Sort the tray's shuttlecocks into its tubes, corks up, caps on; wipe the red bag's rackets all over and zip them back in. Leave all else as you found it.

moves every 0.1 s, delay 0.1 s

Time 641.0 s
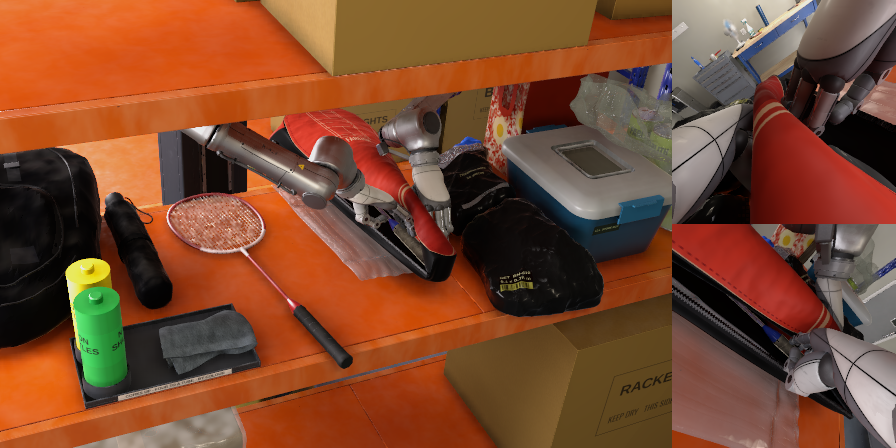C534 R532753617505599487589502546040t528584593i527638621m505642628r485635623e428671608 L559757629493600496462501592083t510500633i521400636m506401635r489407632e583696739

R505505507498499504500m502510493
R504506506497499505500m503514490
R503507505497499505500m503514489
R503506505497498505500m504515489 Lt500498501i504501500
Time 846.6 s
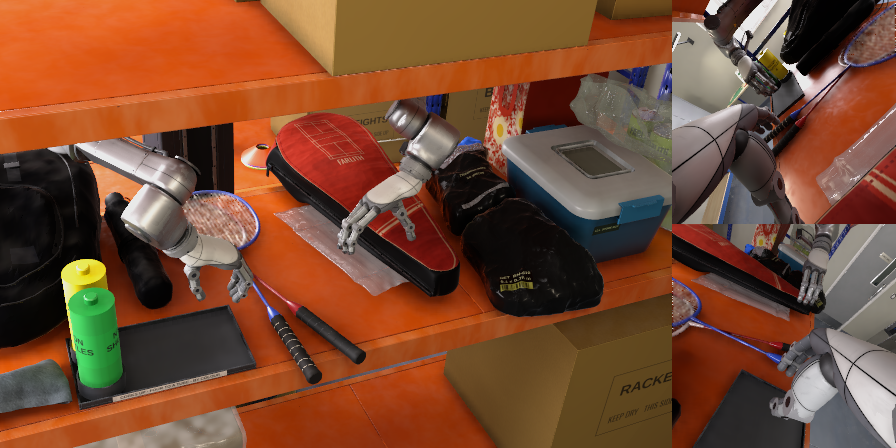C534 R457741552497600509595500532042t514522634i524580635m507580635r489580631e384684606 L532736589500598480586510549104t507525626i525372625m506371625r489371621e546687696

B501504519
B502507535
B502509543
B502508538
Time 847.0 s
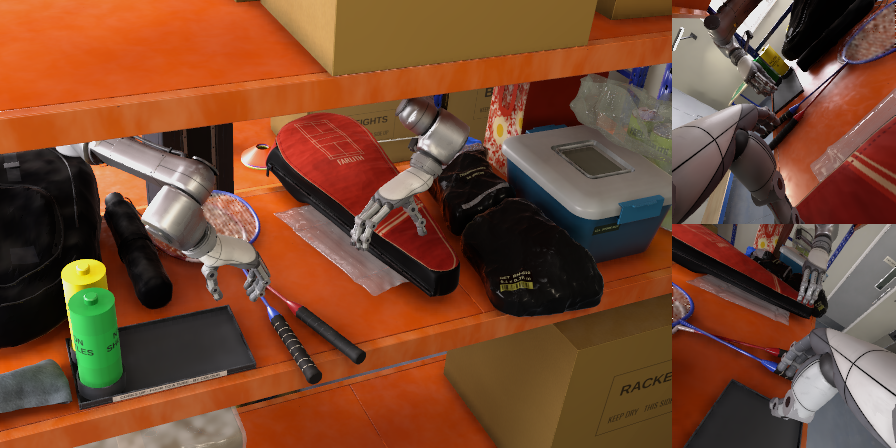C534 R469741554497600509593499537042t514522634i524580635m507580635r489580631e393684604 L541736595501598480584510554104t507525626i525372625m506371625r489371621e550687703

B501505523
hold
hold
hold
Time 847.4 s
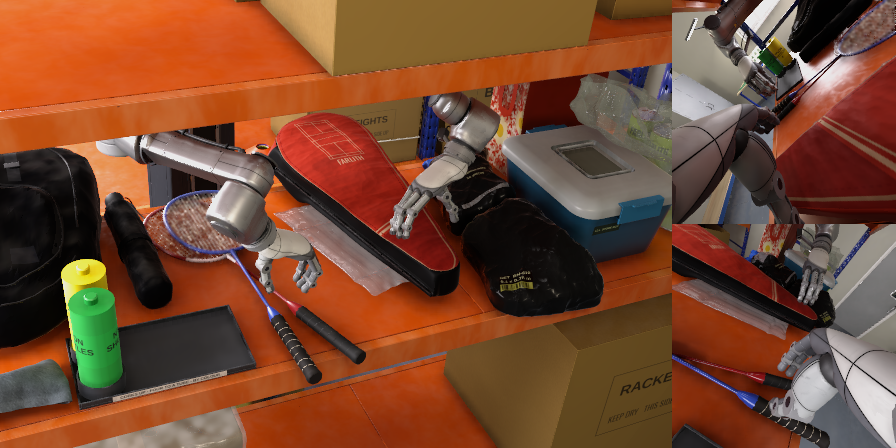C534 R487740559496600509590500544042t514522634i524580635m507580635r489580631e407684603 L556736606502598480579511560104t507525626i525372625m506371625r489371621e556687713

hold
hold
hold
hold
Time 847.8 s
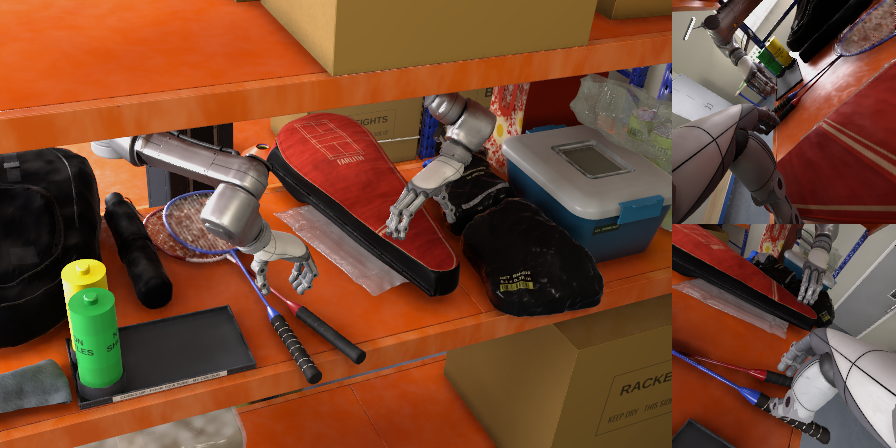C534 R486741559496600509590500544042t514522634i524580635m507580635r489580631e406684603 L555736605502598480579510560104t507525626i525372625m506371625r489371621e556687713

hold
hold
hold
R500510502 L499508505t499504499i500498499m500498499r500498499
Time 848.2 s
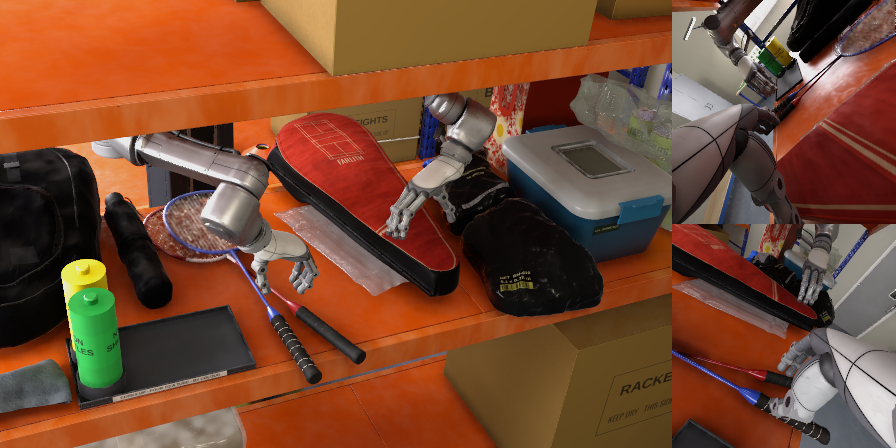C534 R486741559496600509590500544042t514522634i524580635m507580635r489580631e406684603 L555736605502598480579510560104t507525626i525372625m506371625r489371621e556687713

R499521502 L498517506
R499529501 L498522504
R499530500 L498521503
R499526501 L498520503
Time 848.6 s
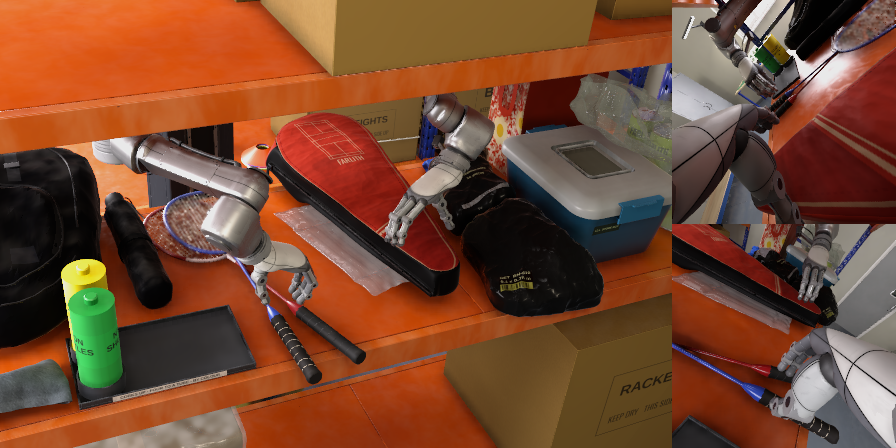C534 R486748559496600509590500544042t514522634i524580635m507580635r489580631e407688603 L555742606502598480579510560104t507525627i525370624m506370624r489369620e557691714

R499520502 L499520503
R500515502 L499518502t500503498
R500514502 L499516502t500504498
R500512501e511505501 L499510502t500503498
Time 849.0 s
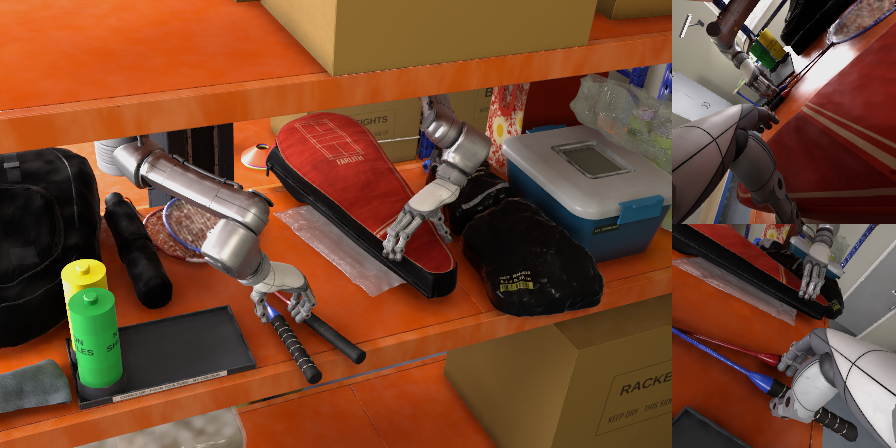C534 R486758558496600509590500544042t514522634i524580635m507580635r489580631e408693603 L555751606503598480579510560104t507527626i525370624m506370624r489369620e556696714

R499511501e512504500
R499505502e509505500
hold
hold
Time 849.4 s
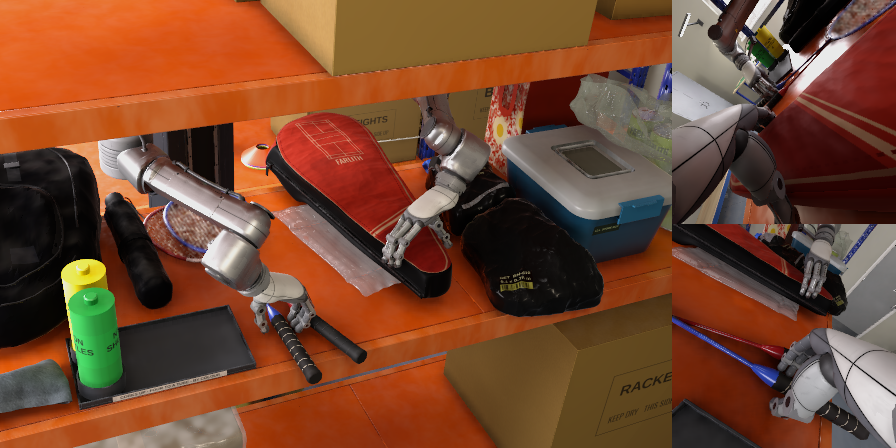C534 R485763558496600509590500544042t514522634i524580635m507580635r489580631e409695603 L555754606502598480579510560104t506529624i525370624m506370624r489369620e555698713

Lt500499500
R500499502
hold
L499498503
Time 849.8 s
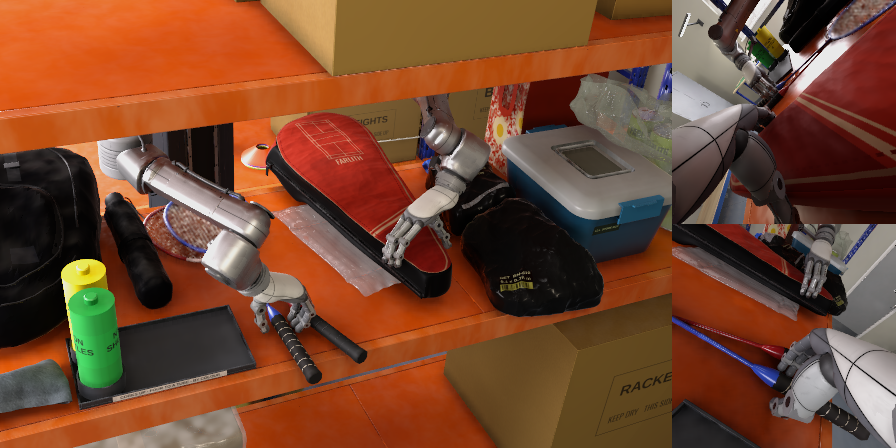C534 R486763558496600509590500544042t514522634i524580635m507580635r489580631e409695603 L555754606502598480579510560104t507526625i525370624m506370624r489369620e555698713

Lt500503499
L499498504
hold
Rm500500501
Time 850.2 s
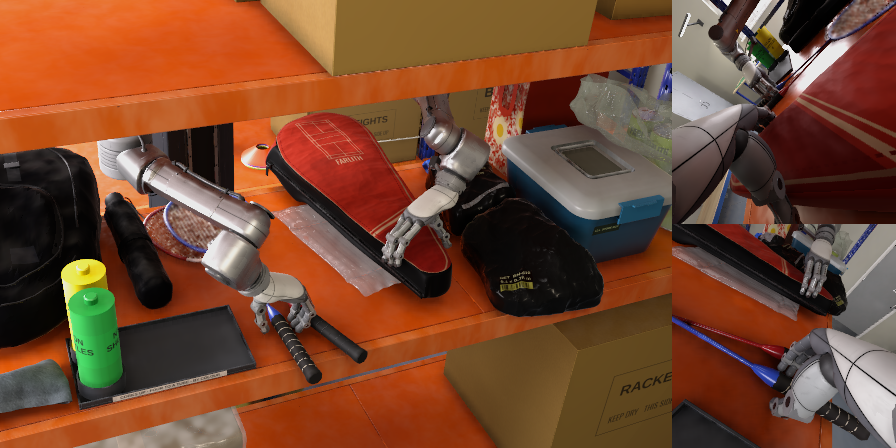C534 R486763558496600509590500544042t514522634i524580635m507580635r489580631e409695603 L555754606502598480579510560104t507528625i525370624m506370624r489369620e556698714

L499499502
Rt500503500i500497500m500497500r500496500 Lt501496501i500505503m500504503r500504503
Rt501504500i500495500m500494499r500495500 Lt501492503i500509506m500508506r500507505
Rt501504500r500495500 Lt501490504i500511507m500511507r500510507
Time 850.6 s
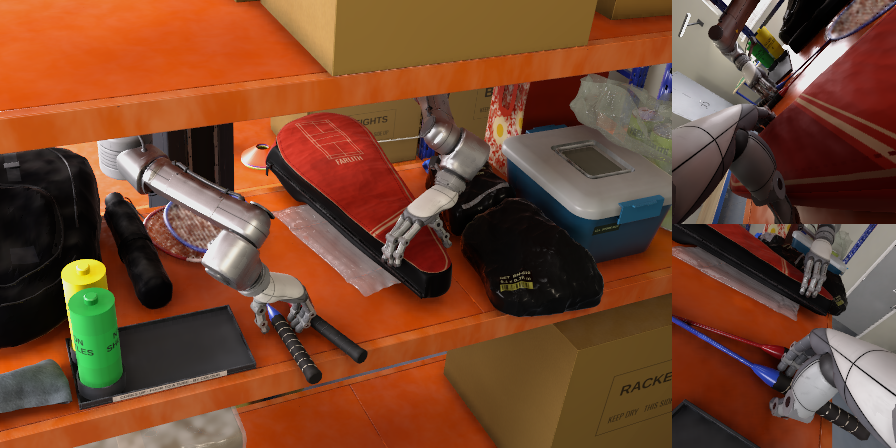C534 R486763558496600509590500544041t514522634i524579635m507579636r489579631e409695603 L555754606502598480579510560104t507528625i525371624m506370625r489370621e556698714

Rt501504500i500495500m500495500r500495500 Lt501490505i500512508m500511507r500511507
Ri500495500m500496500r500495500 Lt501491505i500507505m500511506r500511506
Rt500503500i500495500m500496500r500495500 Lt500504498i499500499m500511504r500511504
Rt500503500i500495500m500495500r500495500 Lt499508496i499499498m500511502r500511502
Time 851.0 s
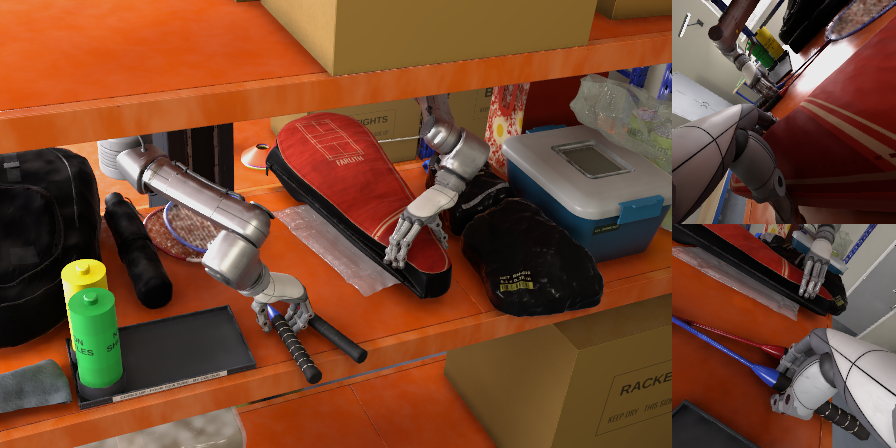C534 R486763558496600509590500544029t515527634i524573635m507572635r489573631e409695603 L554753606502598480579510560104t508520629i526378631m506384634r489383629e556698714

Rt501503500i500495500m500496500r500495500 Lt499508496i499499498m500511500r500511501
Rt501504500i500495500m500495500r500495500 Li500499498m500511500r500510500
Rt500499500i500497500m500501500r500497500 Li500499498m500511500r500511500
Rt501517495i499492497m500496498r500497499 Li500498497m500512500r500513500
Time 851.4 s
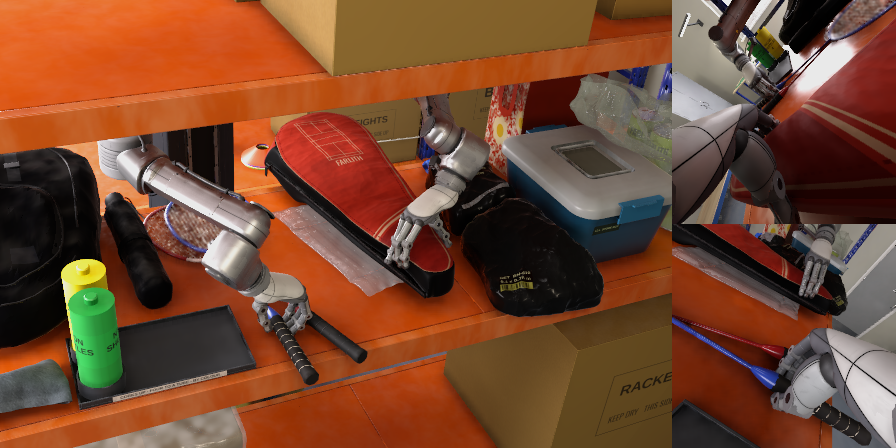C534 R486763558496600509590500544023t515529634i524568636m507568635r489567632e409695603 L555753606502598480579510560104t506529624i525379631m506397635r488394631e555698714

Rt504534487i498484493m499492496r500495498 Lm500512500r500514501
Rt506545478i497477489m499487494r500493498 Lm500512500r500500501
Rt505543480 Lm501512500
Rt505543480i498475490r500493498 Li500501500m501500499r500495500
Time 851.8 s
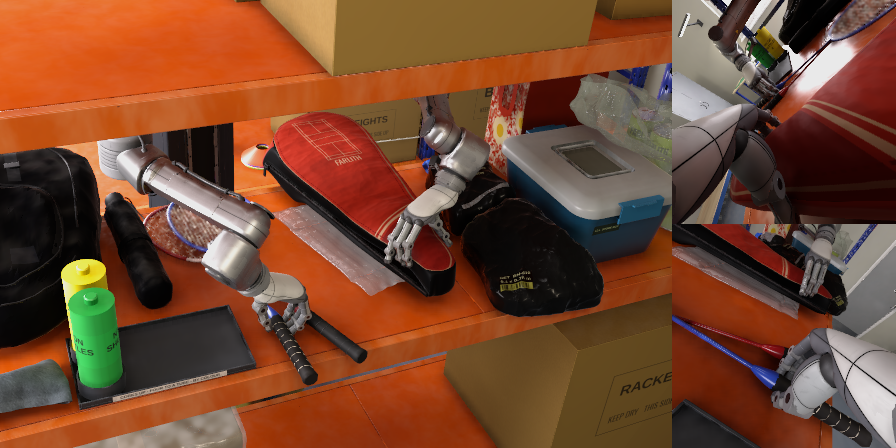C534 R486764558496600509590500544019t515531633i524567635m506567634r489566631e409695603 L554753606502598480580510560104t506530624i525378629m506407636r488402632e555698714

Rt505542480i499475489m500487495r500493497 Lt499483508i499510504m500505499r500499500
Rt505542480 Lt499466512i499519506m500511498r500504500
Rt505543479 Lt499453512i499525506m500517497r500507500
Rt505543479m500488495r500494498 Lt500454506i499525506m500524496
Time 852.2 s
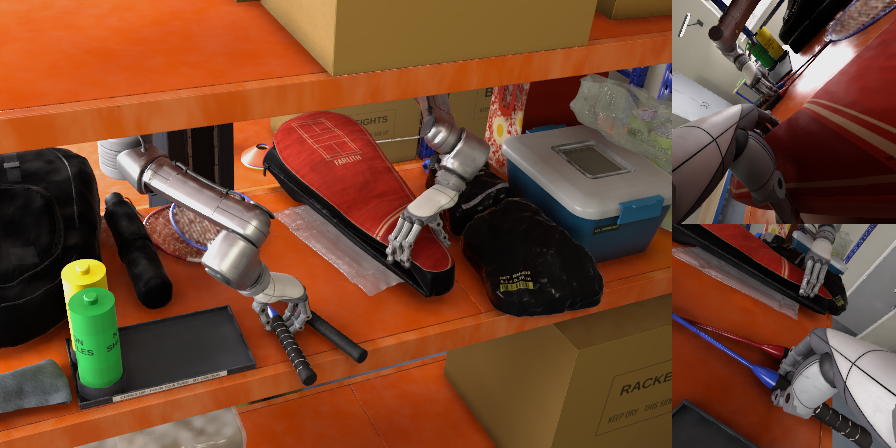C534 R486763558496600509590500544019t515531634i521567635m506566635r488565631e409695603 L555753606502598480579510560104t507521629i524387632m506406636r488398632e556698714

Rt505543479i502475489r500496499 Lt502451499i499527502m500529495r500507500
Rt504543479 Lt501456498i499522500m500526495r500507500
Rt504543480r501495498 Lt500462497i500518497m499523495r500507500
Rt504543480i494479491r501492497 Lt502463489i500518494m499529493r500507500
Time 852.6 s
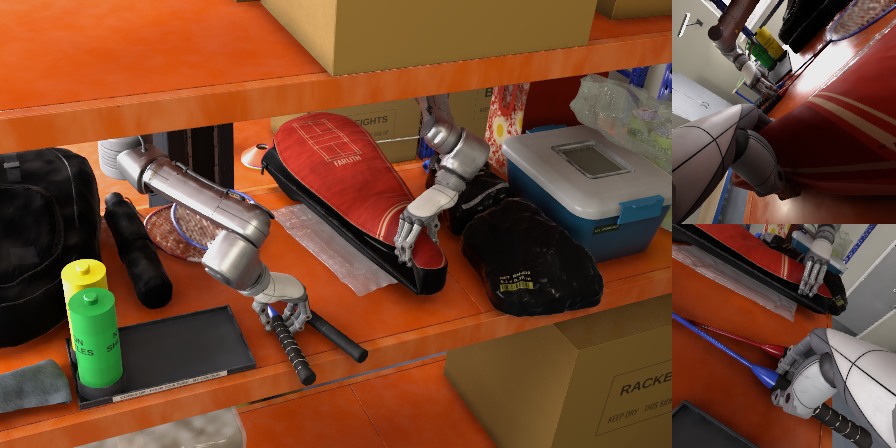C534 R486763558496600509590500544019t515531634i528565635m507566635r488567632e409695603 L555753606503598480580510560048t513484636i523418637m507422635r489406631e555698714

Rt505544479 L499497502t501468489r500507499
Rt505544479 L499496502t505457480i499526492m498537491r500507499
Rt505543479i497477490 L499496502t504462482r500507499
Rt505543479 L500496503t503466484r500506500
